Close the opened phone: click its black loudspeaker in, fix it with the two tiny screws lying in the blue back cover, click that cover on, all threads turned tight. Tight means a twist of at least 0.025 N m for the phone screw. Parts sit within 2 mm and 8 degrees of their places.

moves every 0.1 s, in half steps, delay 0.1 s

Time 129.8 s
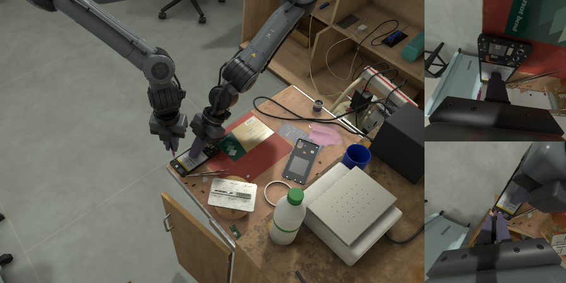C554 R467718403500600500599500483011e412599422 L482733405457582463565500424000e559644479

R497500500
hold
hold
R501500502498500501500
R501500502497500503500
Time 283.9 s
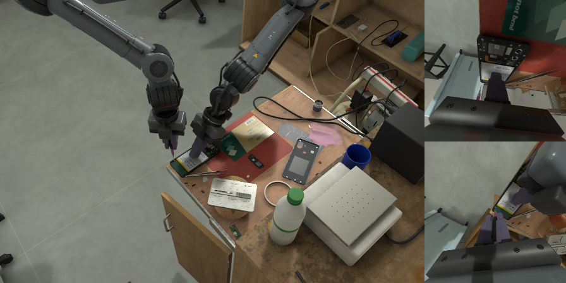C554 R467716403500600500599500487011e409601421 L482732405457583465563500422000e560647481

R502500499500566500500 L563452515500502500526
R503500500500578500500 L575446520500506503500
R503500500500580500500 L578444521498512504500e540456553
R500500500500580500500 L575444520498522507500e534452550
R500500500500580500500 L574442519496528508500
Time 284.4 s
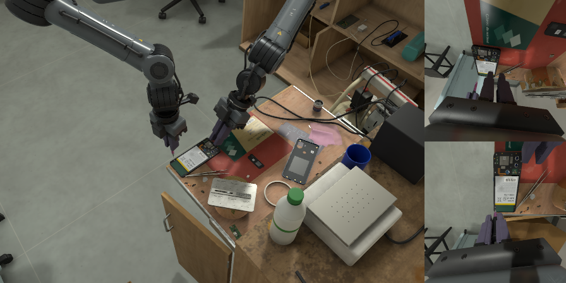C554 R467716403500600500572500430011e406606418 L501718410453581467557500418019e569638492

R500502497500580500500 L576444519495532510500
R504498499500574497500 L576442519495532510500
R522482505502544490500 L576442519495532510500
R542468509506514482500 L570446517496530508500
R560472512508500472500e479496494 L542466509500518506500
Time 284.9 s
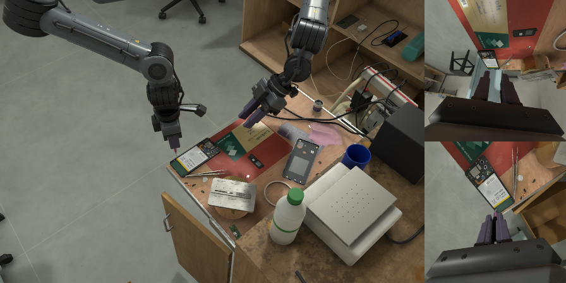C554 R471714403505600501521500402011e402611416 L522702415438575479531499405026e575629502

R571484516508496467500 L513490502
R571488519509496464500
R574488519509498464500
R574488516509498464500
R574486516509496464500
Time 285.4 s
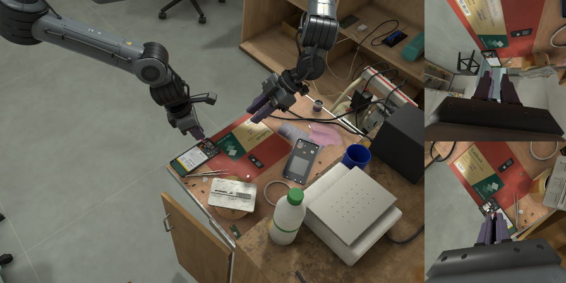C554 R490709408536593509523501403011e397615414 L525699416435574483526500403026e575626502

R573486514509496464500
R573486514509498464500
R572484517509498464500
R567484517507496468500
R540492510504498480500
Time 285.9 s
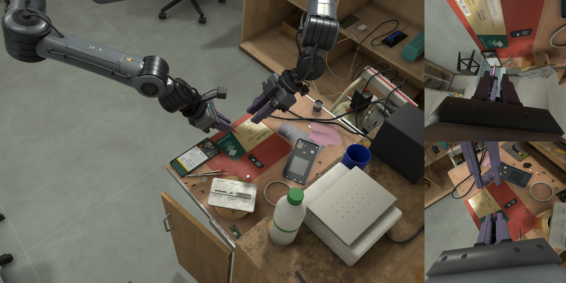C554 R510705412564575517526500403011e396626414 L525699416435574483526500403026e575626501

R515498503501500492500
R500500500
hold
L497502500
L487514498
